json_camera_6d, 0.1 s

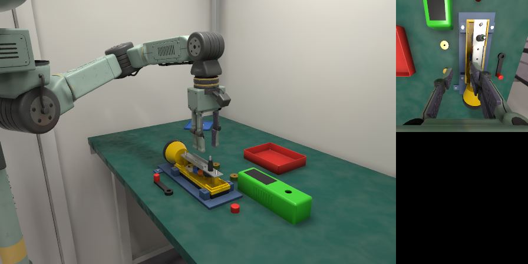R 25 27 783, 3 95 31, -84 19 -50, 39. Base. Camera 376, -2 -95 -31
{"arm": {"position": [0.025, 0.027, 0.783], "rotation": [0.538, 0.253, -0.804, -0.843, 0.189, -0.504], "gripper": 0.039}, "base": [0.000, 0.000, 0.000]}

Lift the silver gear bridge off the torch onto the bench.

{"arm": {"position": [0.008, 0.043, 0.755], "rotation": [0.539, 0.253, -0.804, -0.842, 0.184, -0.506], "gripper": 0.039}, "base": [0.000, 0.000, 0.000]}
